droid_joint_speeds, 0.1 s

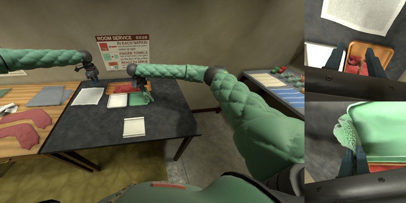R joints 79 23 -90 93 73 -103 71, 785 -18 890, 1 -31 -95, 1 95 -31, 7. L joints 103 46 -118 87 100 -72 -54, 879 359 942, 0 0 -100, 100 -1 0, 43. Torso joints 680. Base. Head -7 46. Camera 146 -6 1439, 68 -9 -72, -12 -99 0

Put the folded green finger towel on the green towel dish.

[0.16, -0.18, -0.35, -0.13, 0.10, 0.09, 0.09, 0.95, -0.02, 0.00, -0.01, 0.00, -0.01, 0.03, 0.00, 0.61, 0.023, 0.000, 0.000, 0.00, 0.00, 0.00]
